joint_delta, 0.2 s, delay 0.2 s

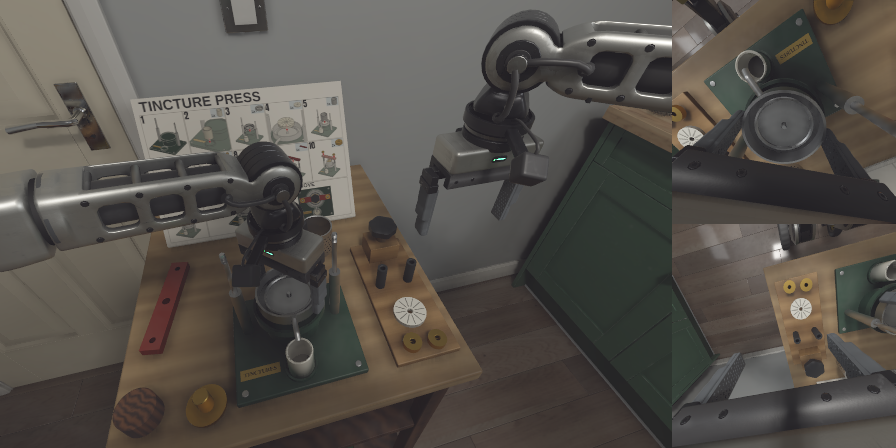R joints 105 64 -101 113 -83 89 -131, 400 -277 1018, 0 0 -100, 0 100 0, 110. L joints 83 8 -96 84 -96 82 -148, 430 -27 900, -1 0 -100, 70 72 -1, 99. Torso joints 438. Base. Camera 120 -21 1316, 71 -19 -68, -26 -97 0

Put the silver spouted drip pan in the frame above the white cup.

L489499492496488487503491 B500500500
